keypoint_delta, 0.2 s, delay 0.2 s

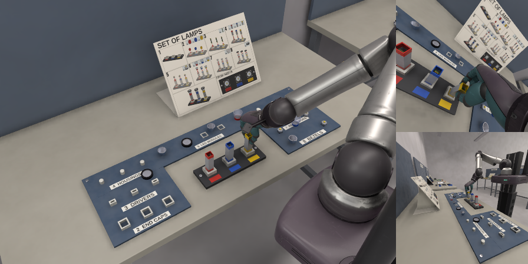R 144 885 861, -1 100 3, -52 -3 86, 8, tips 15 31 124, 15 62 126, 7 45 63, -10 43 56, -22 42 51. Camera 962, -2 70 71, 100 3 0

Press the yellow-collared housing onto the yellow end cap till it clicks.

R500501500507501488494500510t500491500i500509499m499498506r501497505l501497504
